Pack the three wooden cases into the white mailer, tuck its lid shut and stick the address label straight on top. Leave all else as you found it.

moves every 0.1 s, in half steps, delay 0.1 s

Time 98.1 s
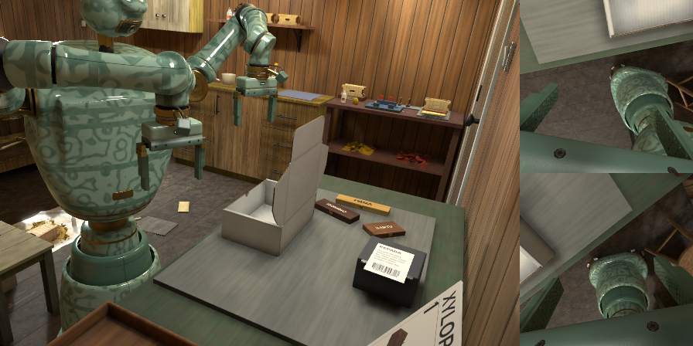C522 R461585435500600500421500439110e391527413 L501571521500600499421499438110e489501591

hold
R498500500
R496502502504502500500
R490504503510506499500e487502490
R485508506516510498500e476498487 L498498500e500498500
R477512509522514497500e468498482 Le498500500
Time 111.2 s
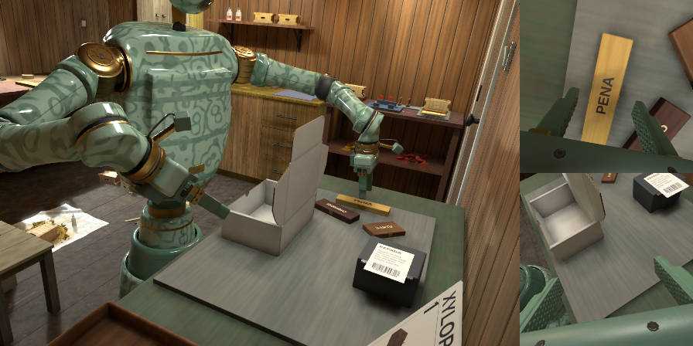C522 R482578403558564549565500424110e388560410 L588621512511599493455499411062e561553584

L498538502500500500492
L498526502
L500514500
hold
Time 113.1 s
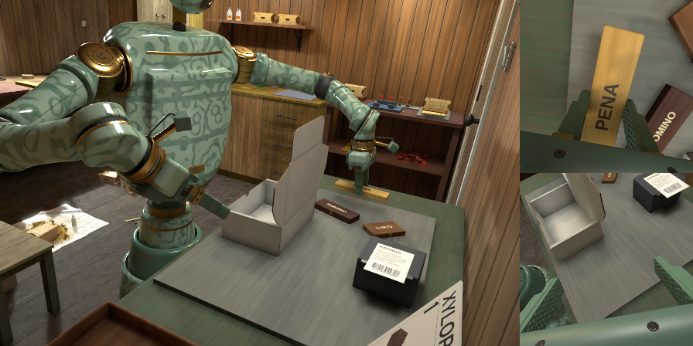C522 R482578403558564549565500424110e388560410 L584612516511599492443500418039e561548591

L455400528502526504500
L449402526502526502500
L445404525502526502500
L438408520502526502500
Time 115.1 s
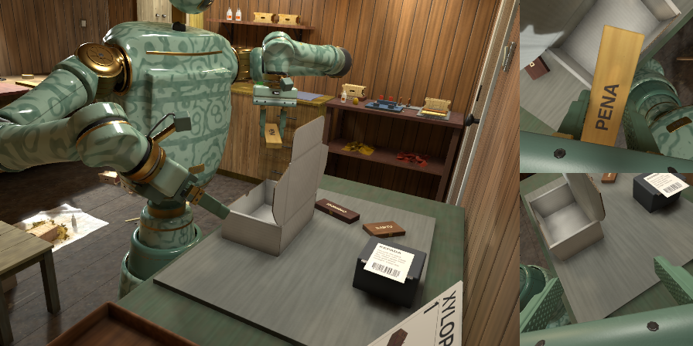C522 R482578403558564549565500424110e388560410 L512578492499600490400499501039e560534550

L495596446496530500500
L502600453496528500500
L507602459496530500500
L510598465496528500500
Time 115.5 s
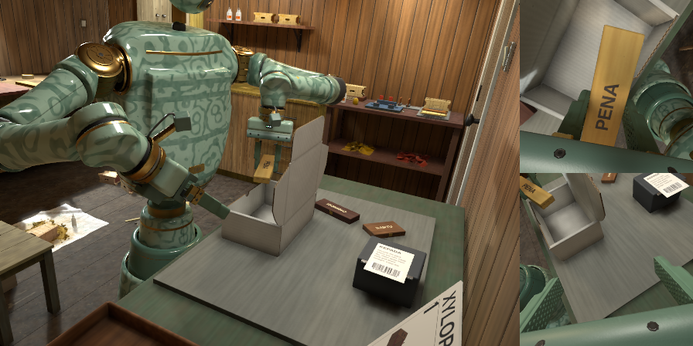C522 R482578403558564549565500424110e388560410 L511598481496599489402498522039e556555545

L511594471496526500500e472588505
L510584481496524500500e475576509
L507572489496520498500e477560511
L505558491498516498500
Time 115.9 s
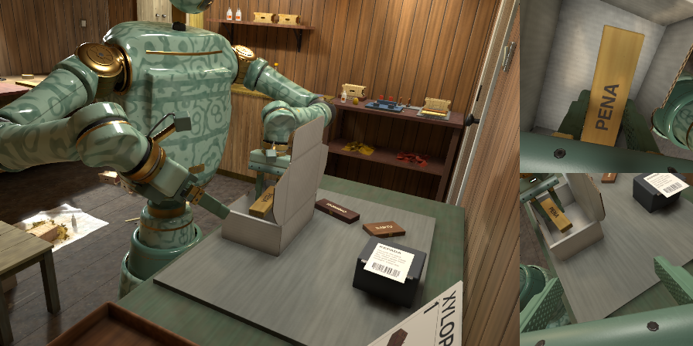C522 R482578403558564549565500424110e388560410 L513617476493599489408498539039e551570546

L503550494498512500500
L502540498
L500528500498502500500
hold
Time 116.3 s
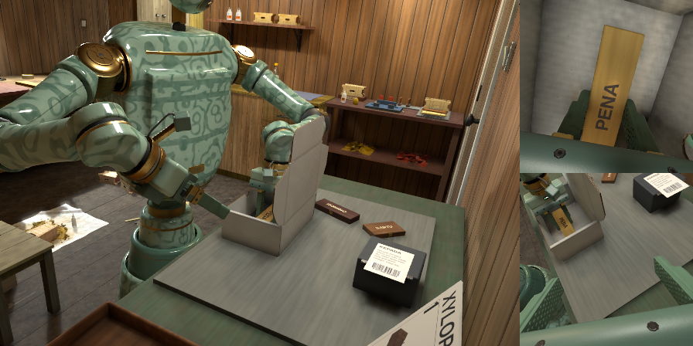C522 R482578403558564549565500424110e388560410 L514627475492599488411499545039e549575548

L498504502
hold
L500502500500500500500
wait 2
L500502502500500500517
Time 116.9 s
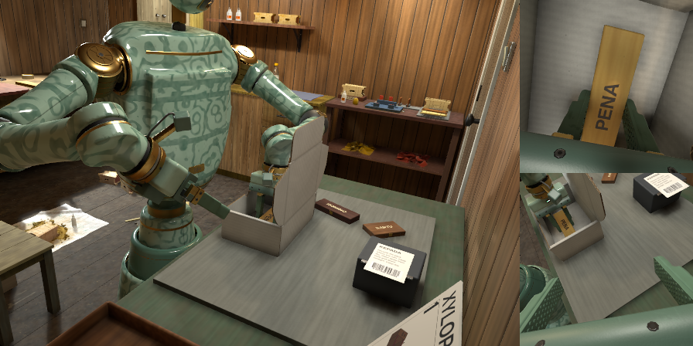C522 R482578403558564549565500424110e388560410 L514627475492599488411499546039e548576547

hold
hold
L498498500
hold
hold
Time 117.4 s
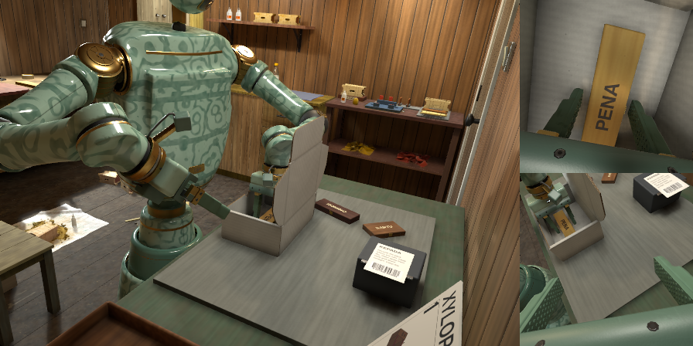C522 R482578403558564549565500424110e388560410 L514628475492599488411499546056e548576548

hold
L501464506500494500500
L503428512502488502500
L509406525504480503500
L515406542507472505500
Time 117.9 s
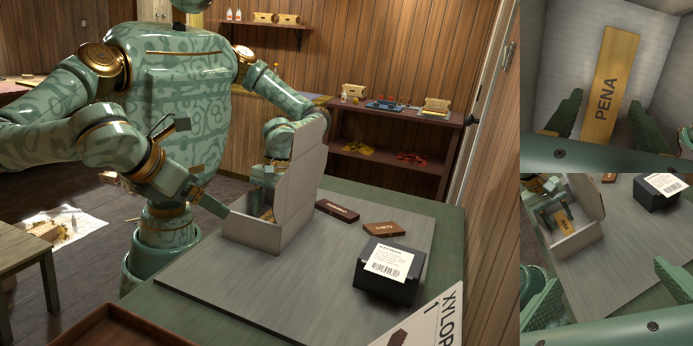C522 R482578403558564549565500424110e388560410 L514618477492599488409498541056e553568548

L524412562509468505500
L531422575509466507500
L538434584511466507500e531442573
L547444589513468505520
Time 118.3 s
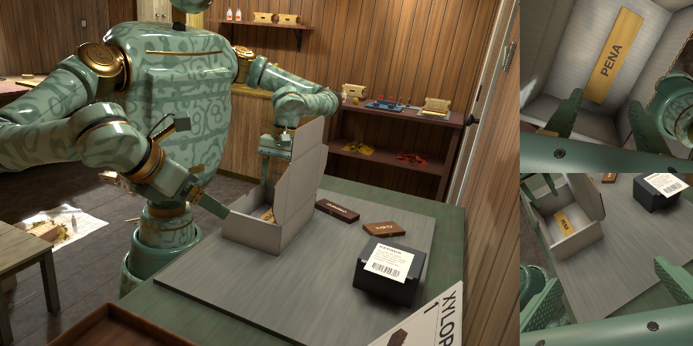C522 R482578403558564550565500424110e388560410 L520601489491599491402492519056e561554559

L555454590515468504500
L561462589515468504500
L571470586515468504500
L580476579517470504500
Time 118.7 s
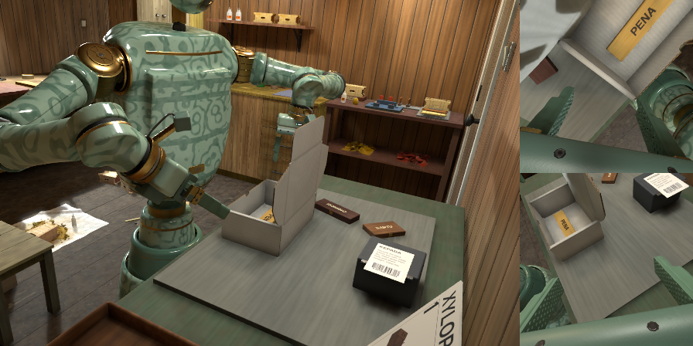C522 R482578403558564550565500424110e388560410 L532592507489599498401489496076e563544578

L591484568516470502500
L598490557516470502500
L604502540518470502500
L605512519518470502500
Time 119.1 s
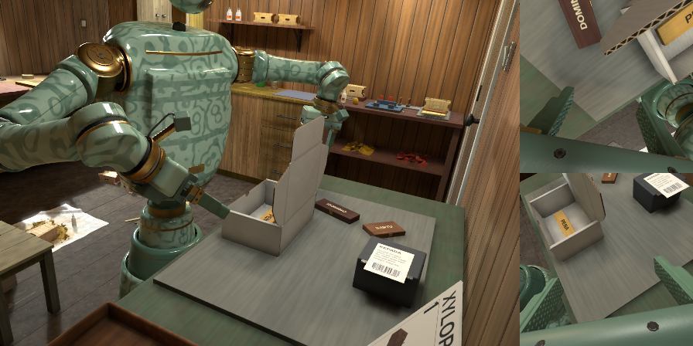C522 R482578403558564549565500424110e388560410 L551589520486599506404488473076e562540589

L597526488518470502500
L580538460518472502500e511516422
L555548435518472502500e508524396
L530556418518472500500
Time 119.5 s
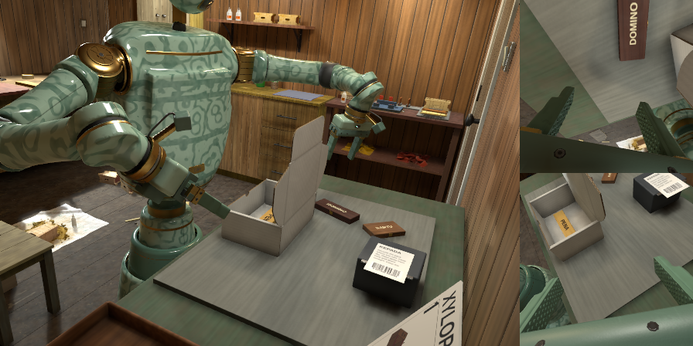C522 R482578403558564549565500424110e388560410 L569596516481597516412491453076e563543575

L510558414518472500500
L496560418518474500500
L492558434514476500500
L492554453510482501500
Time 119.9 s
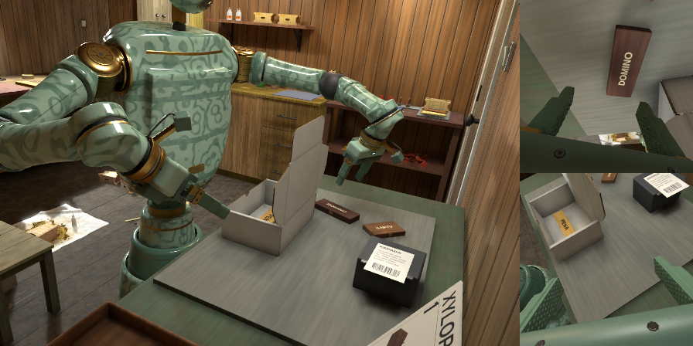C522 R482578403558564549565500424110e388560410 L570608499475594525423497436076e560548552

L495534476506490499500
L497512490502496498500
hold
hold
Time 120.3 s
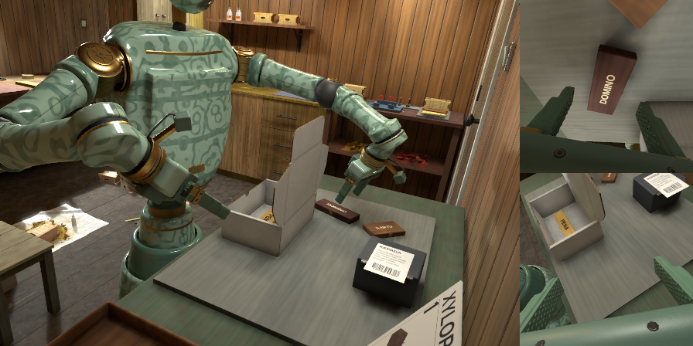C522 R482578403558564549565500424110e388560410 L569614494473592527428499431076e558550546

L498528500498500500496
L498556500
L498566500
L498554500500500500492
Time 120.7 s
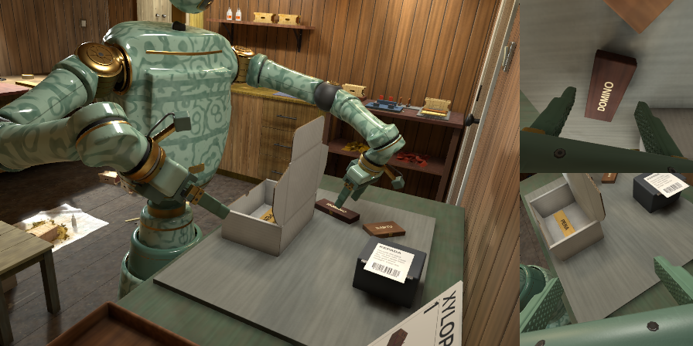C522 R482578403558564549565500424110e388560410 L569621494473593527428499431072e556555545

L498534500
L500516500
hold
hold
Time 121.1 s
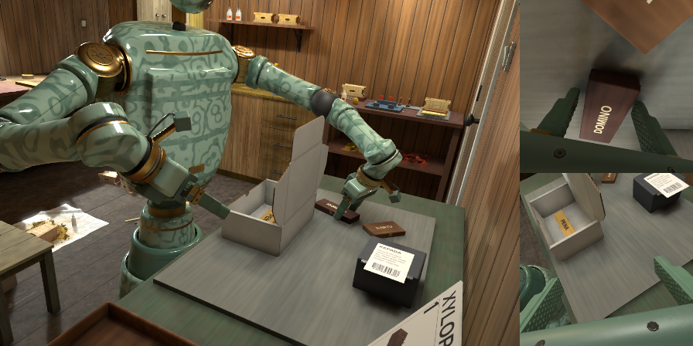C522 R482578403558564549565500424110e388560410 L569628494473592527428499431064e555558544

hold
L498498502500500500460
L498498502500500500460
L500498500500500500460
L500500500500500500490
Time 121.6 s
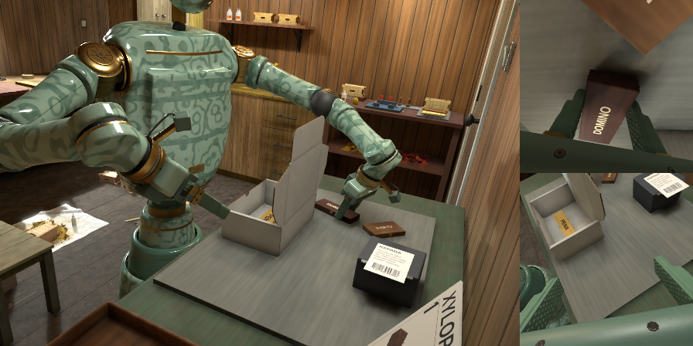C522 R482578403558564549565500424110e388560410 L569628495473592527428499431049e555558544

L500500500500502500490
L498500500500500500490
hold
hold
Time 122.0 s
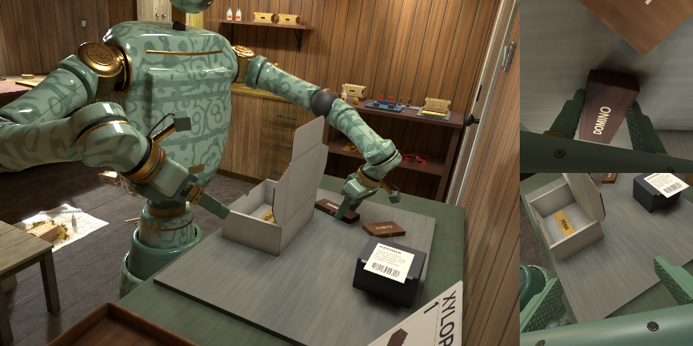C522 R482578403558564549565500424110e388560410 L569628494473592527428499431049e555558544

hold
hold
L512460519500512496500
L527420537499524494500
L535404556497528494500
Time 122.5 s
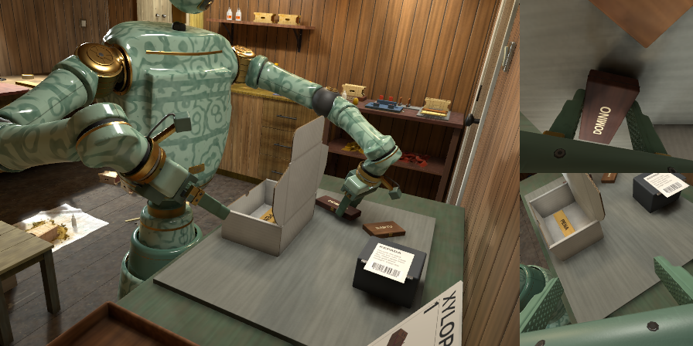C522 R482578403558564550565500424110e388560410 L572620498478593528422501437049e558554549

L534412566500528496500
L529418575500528496500
L517420576500528498500
L491424576500526498500
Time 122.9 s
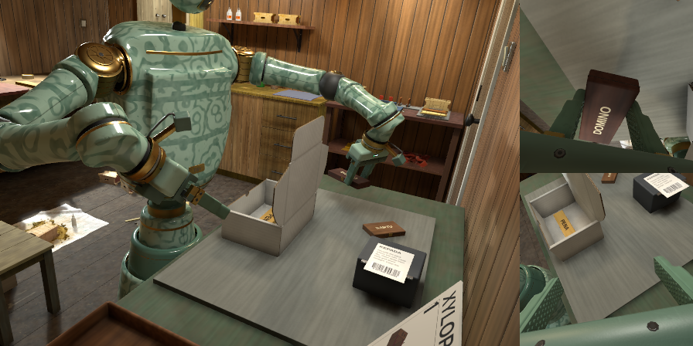C522 R482578403558564550565500424110e388560410 L578603512487595530411502454049e563544565

L464430571502526496500
L434442554502526496500
L414454535500526500500
L399466518500526500500
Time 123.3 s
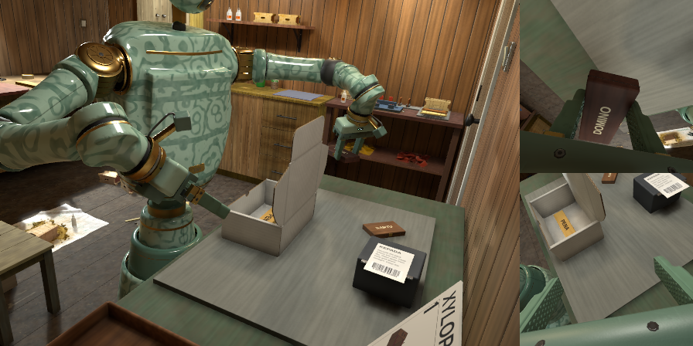C522 R482578403558564550565500424110e388560410 L566591523496595531404505471049e563536579

L394474507502526500500
L391482495502526500500e501484474
L389488485500524500500e501490456
L390494477500524500500
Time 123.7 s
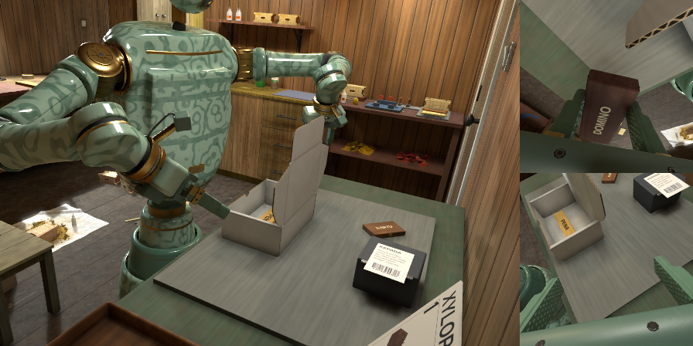C522 R482578403558564549565500424110e388560410 L544587522503595531401507489049e564532575

L393498469500524502500
L398504460502524502500
L403508449502524502500
L414516436502524502500e474514382
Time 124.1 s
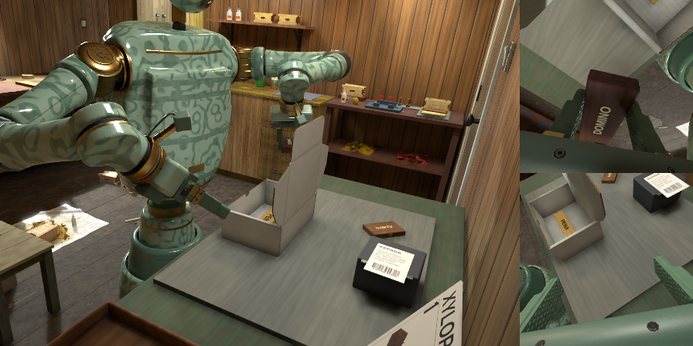C522 R482578403558564549565500424110e388560410 L523587515509595531400507507049e561529556

L426522424500522502500e466526385
L443532414500522502500e459536394
L460538406502522504500e454542405
L476548404502522504500
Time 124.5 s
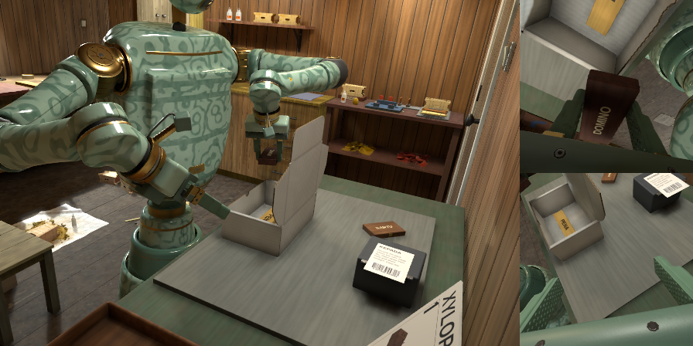C522 R482578403558564549565500424110e388560410 L511594497512594532403505522049e553536534

L490556404502522504500
L501564411502522502500
L508570420502520502500
L509570439502518502500e458574471
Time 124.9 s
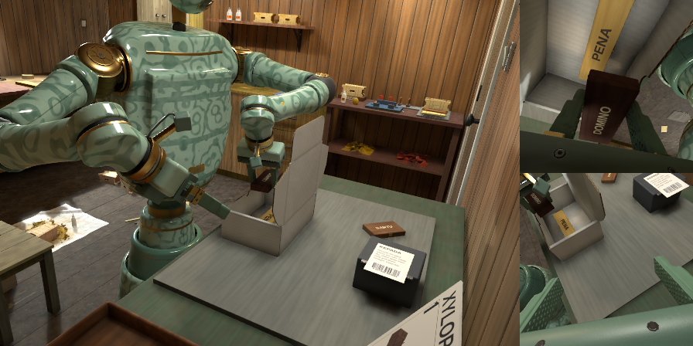C522 R482578403558564549565500424110e388560410 L510607479515593533407502536049e543548521

L509564459502516504500e464570484
L507558475502512502500e471558491
L504550483500508502500e477546497
L501540492500506500500e484536500
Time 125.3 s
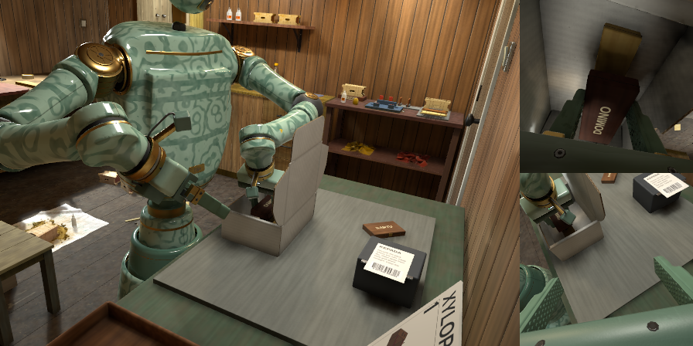C522 R482578403558564549565500424110e388560410 L512619473515593534410499544049e536561518

L500528496e488526501
L500514500
hold
L500502502
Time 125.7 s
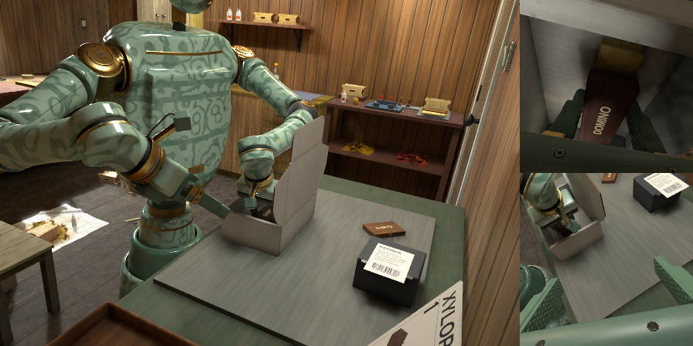C522 R482578403558564549565500424110e388560410 L512623472516593534411499546049e535564519

hold
L500502502500500500516
hold
hold
hold
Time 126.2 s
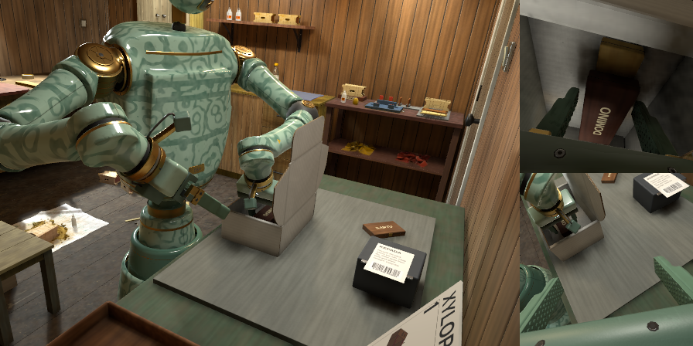C522 R482578403558564549565500424110e388560410 L512623472516593534411499546065e535564519

hold
hold
L498468504498496496500
L497436508495492491500
L494420521492484485500
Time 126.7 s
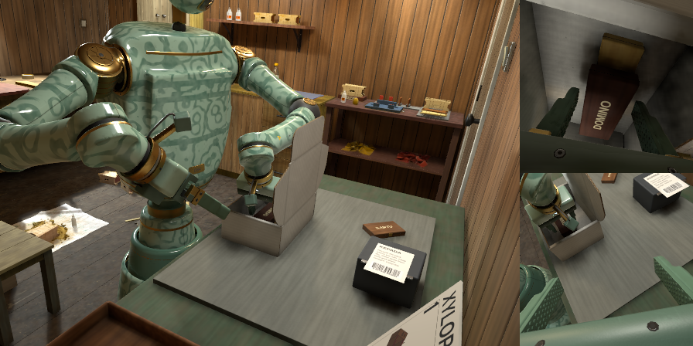C522 R482578403558564549565500424110e388560410 L512617473518593532410503543065e537558518

L492418535491476479500
L490420550489472475500e525404505
L489424560491472475500e519406510
L494428569491470477500
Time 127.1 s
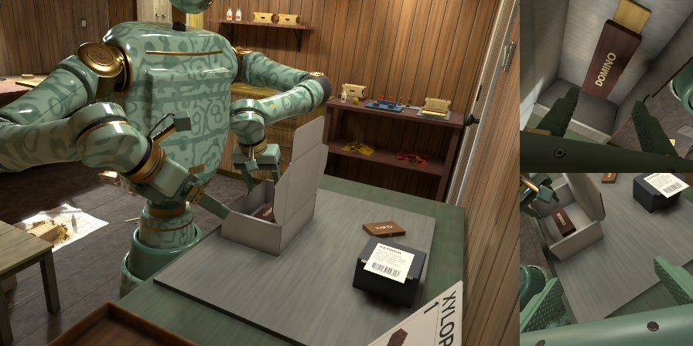C522 R482578403558564550565500424110e388560410 L510601482528592529406521526065e543539519

L501432574493470479500
L512436579493468479500
L520440582493468479500
L534446580494466481500e521424556
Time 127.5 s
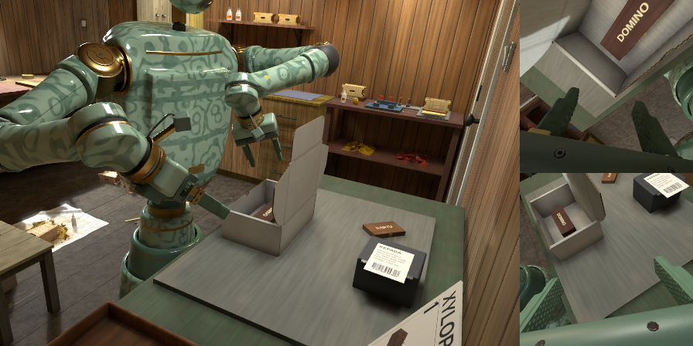C522 R482578403558564550565500424110e388560410 L512587497536589530407537503065e546519526

L548452579494466483500e525436570
L561460573494464485500e528450579
L572466564494464485500e528460585
L581472557494464487500e527472589
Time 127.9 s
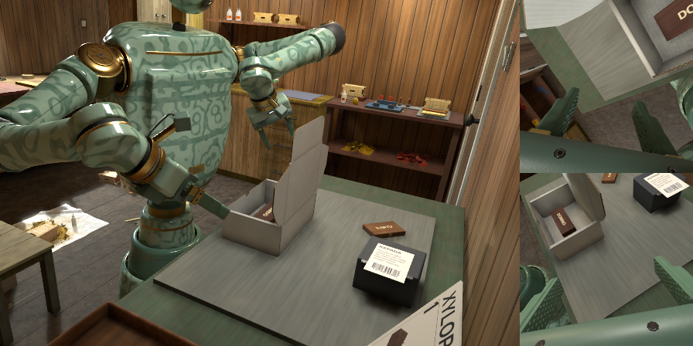C522 R482578403558564550565500424110e388560410 L524579512538586534414546479065e552509542

L587478550492464487500e525484590
L590486541492464487500e522494584
L595488535491464489500e518504578
L596494529491464491500e517512574
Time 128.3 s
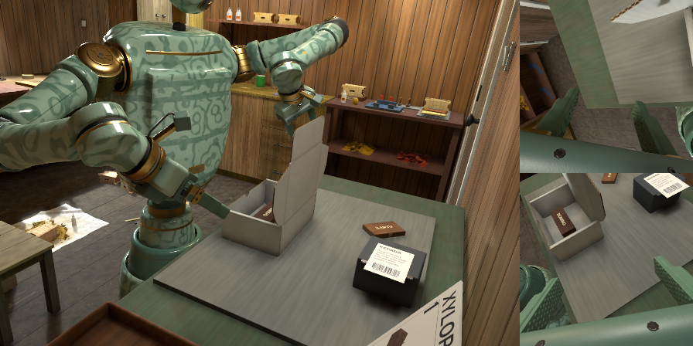C522 R482578403558564549565500424110e388560410 L543576520536585538427551455065e557507560

L599498522489464491500e514518563
L599502516489464491500e512524549
L598506508489464491520e511526537
L597514498487464492500e511532523
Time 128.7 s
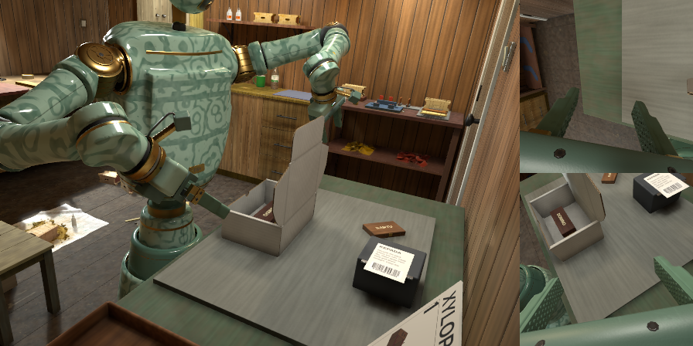C522 R482578403558564549565500424110e388560410 L563576523529587540444550434071e560512571

L595520488485466494500
L590524477483466494500
L583530468483466494500
L571538453483466494500
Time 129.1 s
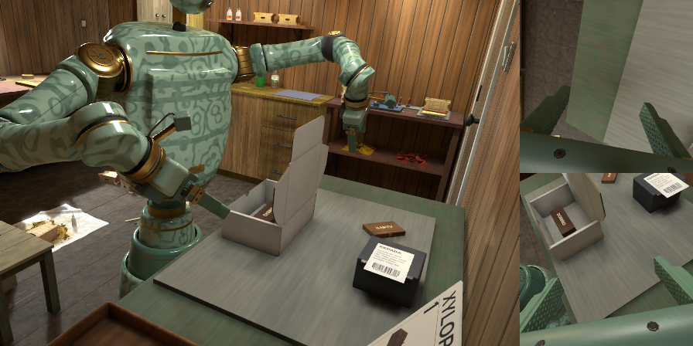C522 R482578403558564549565500424110e388560410 L582581519522590537464543417085e562519570

L561544440481468494500
L548546432479468492500
L535550427479468492500
L523552425479470492500
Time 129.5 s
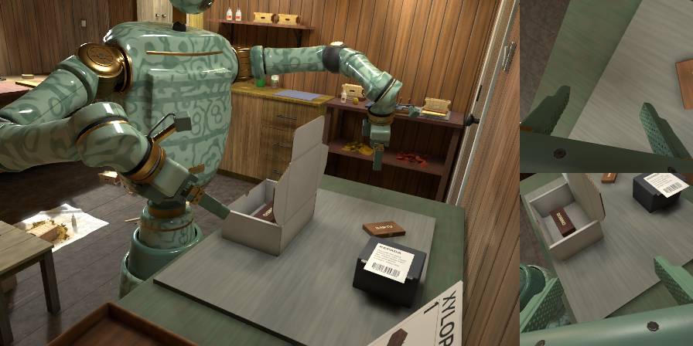C522 R482578403558564549565500424110e388560410 L592591505517594530487532406085e562527558

L517554421477470493500
L508554420475470493500
L504554421475470493500
L499554426477470491500
